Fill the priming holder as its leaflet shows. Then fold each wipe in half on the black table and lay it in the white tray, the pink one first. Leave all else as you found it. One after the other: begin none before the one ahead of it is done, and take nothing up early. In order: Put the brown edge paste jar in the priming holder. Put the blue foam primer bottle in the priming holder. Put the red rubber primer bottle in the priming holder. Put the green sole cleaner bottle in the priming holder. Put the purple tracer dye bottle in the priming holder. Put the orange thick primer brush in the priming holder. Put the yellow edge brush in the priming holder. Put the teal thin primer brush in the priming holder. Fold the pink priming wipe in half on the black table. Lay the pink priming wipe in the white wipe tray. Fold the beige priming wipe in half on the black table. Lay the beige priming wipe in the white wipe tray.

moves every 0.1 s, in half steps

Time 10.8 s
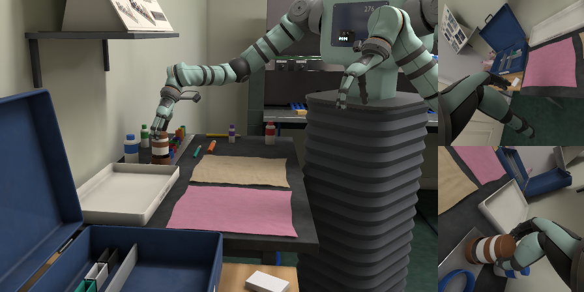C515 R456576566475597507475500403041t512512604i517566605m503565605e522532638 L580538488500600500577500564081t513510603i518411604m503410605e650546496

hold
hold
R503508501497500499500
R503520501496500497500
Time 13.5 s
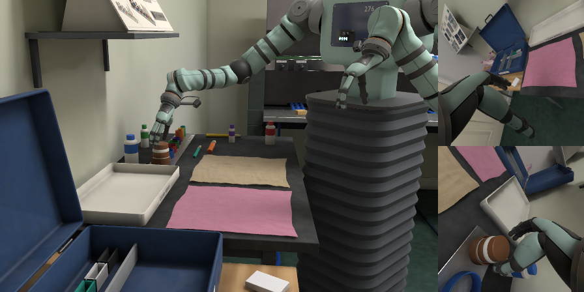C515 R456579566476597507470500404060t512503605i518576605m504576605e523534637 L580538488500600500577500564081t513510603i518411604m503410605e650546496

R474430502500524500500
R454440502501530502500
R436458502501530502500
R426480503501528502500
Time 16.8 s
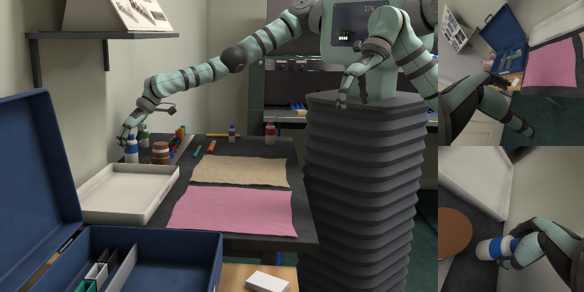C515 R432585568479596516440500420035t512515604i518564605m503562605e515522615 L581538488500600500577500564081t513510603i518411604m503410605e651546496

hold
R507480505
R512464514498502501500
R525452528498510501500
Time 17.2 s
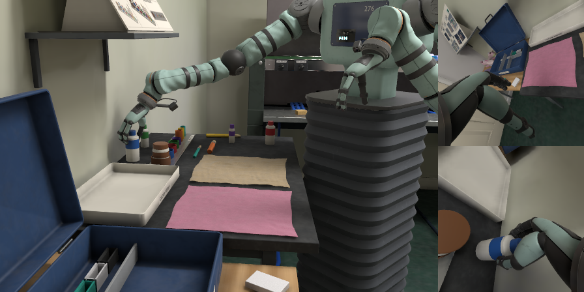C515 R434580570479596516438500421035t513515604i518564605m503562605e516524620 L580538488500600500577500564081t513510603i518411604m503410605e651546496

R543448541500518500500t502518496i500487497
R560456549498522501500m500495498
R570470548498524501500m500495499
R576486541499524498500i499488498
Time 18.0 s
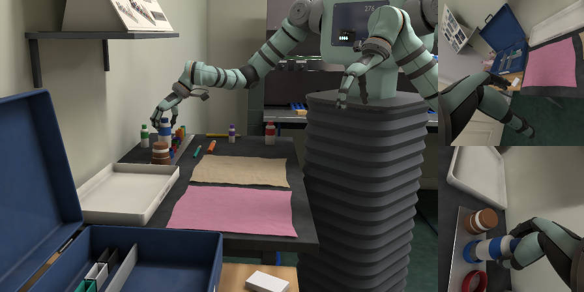C515 R458574584483597519421498438035t513515604i518564606m503562605e531539646 L581538488500600500577500564081t513510603i518411604m503410605e650546496

Rt501517496
hold
R503496501
Rt501516497
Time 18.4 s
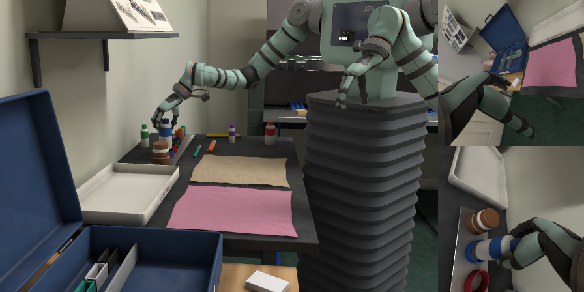C515 R458575584483597519421498438035t513515604i518564606m503562605e531540646 L580538488500600500577500564081t513510603i518411604m503410605e650546496

R503502501
R503508501501500497500
R504512503
R503512501
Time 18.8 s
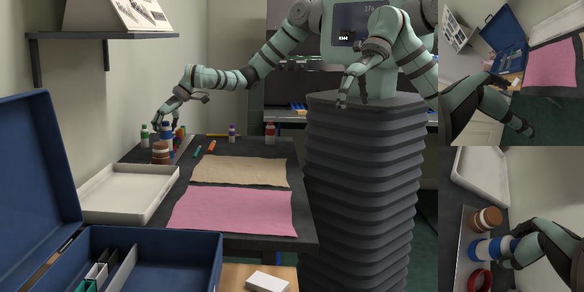C515 R458578584484597520421500438035t513515604i518564606m503562605e531540646 L580538488500600500577500564081t513510603i518411604m503410605e650546496

R503516501t501516497i499489498m501496499
R503520501
R503518501
R502512499
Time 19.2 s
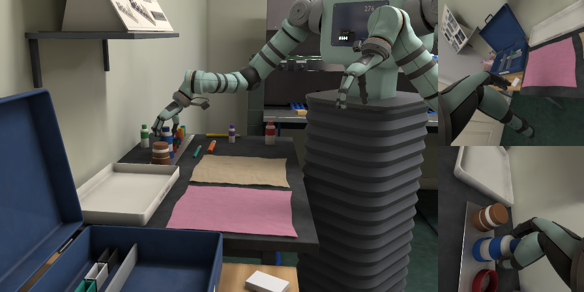C515 R458582584484597520421500438035t513515604i518564606m504562605e532541646 L580538488500600500577500564081t513510603i518411604m503410605e650546496

R503504501
R503498501
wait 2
Rt500508499i500494499m500497499
Rt500501500i500499500m500499500
Rt500499500i500501500m500501500
Rt500499500i500502500m500502500
Rt500498500i500502500m500503500
Rt500498500i500503500m500503500
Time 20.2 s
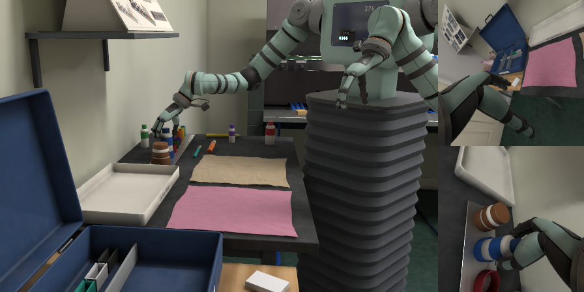C515 R459583584484597520421500438040t513512605i518566606m504565605e532541645 L581538488500600500577500564081t513510603i518411604m503410605e650546496

Rt500494500i500506500m500507500
Rt500496500i500504500
Rm500504500
hold
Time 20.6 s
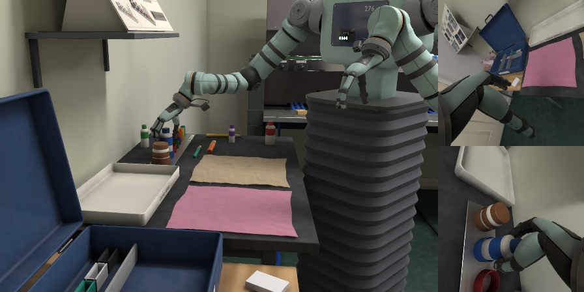C515 R458583584484597520421500438050t513508605i518571606m504571605e532541645 L581538488500600500577500564081t513510603i518411604m503410605e650546496

hold
hold
R503474501500496500500
R504450503499494498500
R512430510497488495500
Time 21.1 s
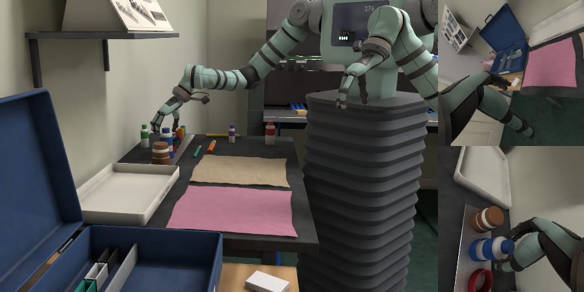C515 R459576585485597519423500436050t513508605i518571606m504571605e531540647 L580538488500600500577500564081t513510603i518411604m503410605e650546496

R524418522496482491500
R550434538497478488500
R571460550497476488500
R583482555496472487500
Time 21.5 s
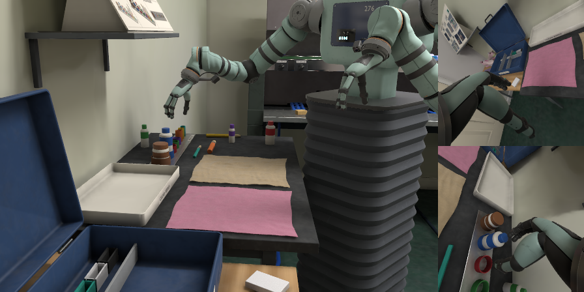C515 R471564593489599513436503423050t513508605i518571606m504571605e533536660 L580538488500600500577500564081t513510603i518411604m503410605e651546496

R587498555495470485500
R588504553497470484500
R586508549497470484500e548484566
R585510545495468485500e551486558
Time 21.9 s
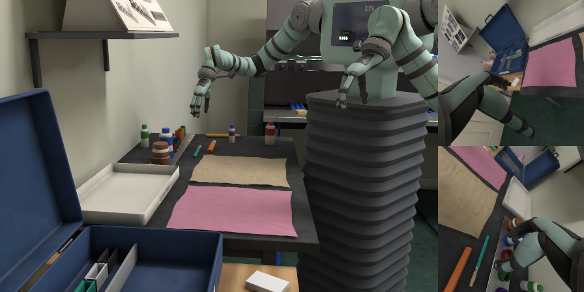C515 R490566604497600508456506410050t513508605i518571606m504571605e543532677 L581538488500600500577500564081t513510603i518411604m503410605e650546496

R585510545494468483500e550482556
R585510545496468482500e547480550
R585510545497468484500e549480545
R586510544497468484500e549480541
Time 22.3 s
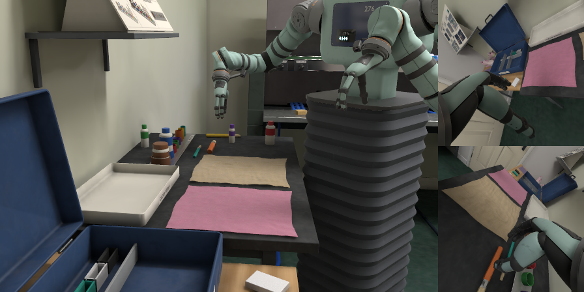C515 R508568614507600505480507402050t513508605i518571606m504571605e554528688 L581538488500600500577500564081t513510603i518411604m503410605e650546496

R588510544494468483500e550478538
R588510544494468483500e551478535
R591510545497470484500e553478532
R593510544497472486500e556478528
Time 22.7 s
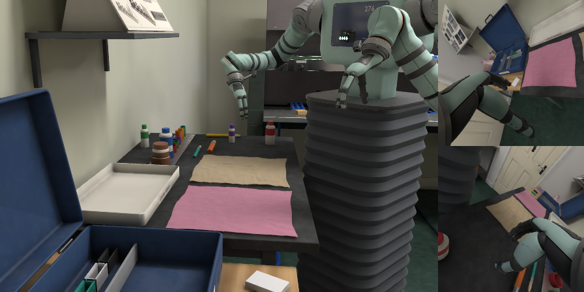C515 R528571624517598504504504400050t513508605i518571606m504571605e566524696 L581538488500600500577500564081t513510603i518411604m503410605e650546496

R592508542496474487500e558476527
R589508541497476488500e559476525
R586510538497480490500e559478520
R568508529498486492500e549482514
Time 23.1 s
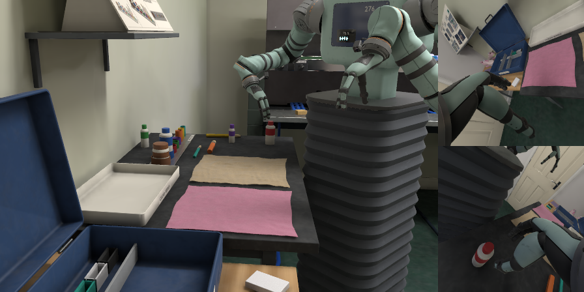C515 R547573632523597505520500402050t513508605i518571606m504571605e580519701 L581538488500600500577500564081t513510603i518411604m503410605e650546496

R545504520499492494500
R525502510
R508500503
hold
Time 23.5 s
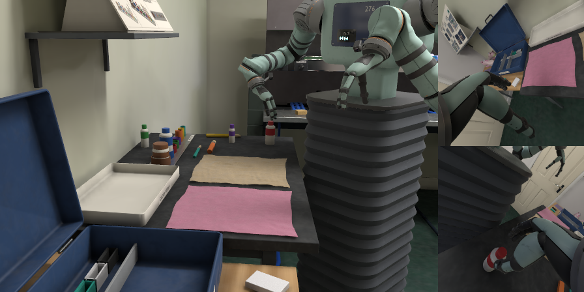C515 R552574634525597505523499403050t513508605i518571606m504571605e584517702 L581538488500600500577500564081t513510603i518411604m503410605e650546496

hold
hold
hold
R499498498
R499500498
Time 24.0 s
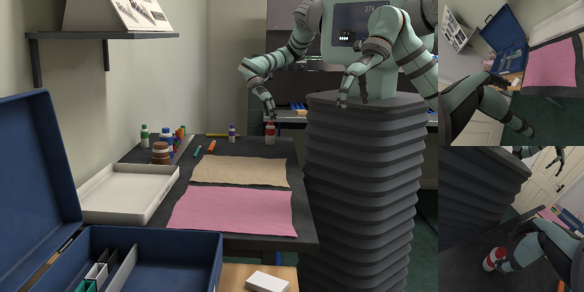C515 R551574634525597505523499403050t513508605i518571606m504571605e584517702 L581538488500600500577500564081t513510603i518411604m503410605e650546496

hold
hold
hold
R502512499502498499500t500504500i500496500m500496500
R502528499t500505500i500498500m500498500
